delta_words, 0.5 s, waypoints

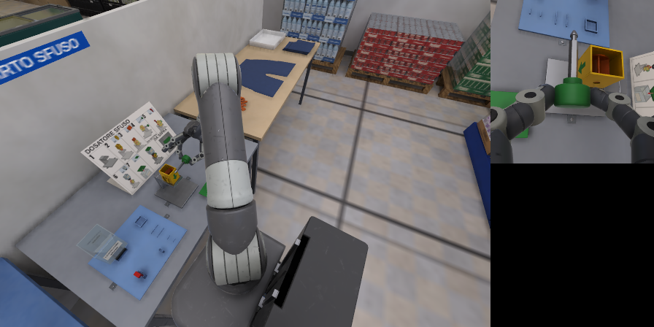R -262 684 572, -45 72 -52, -87 -25 42, 33, tips 0 -29 175, 30 95 176, 0 27 178, -30 105 172. Camera 908, 0 79 62, 100 0 0

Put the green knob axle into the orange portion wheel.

R left 25 down 57 away 73 tipaway 2 tipleft 2 close 15t500511497i500500500m500482494r500493503
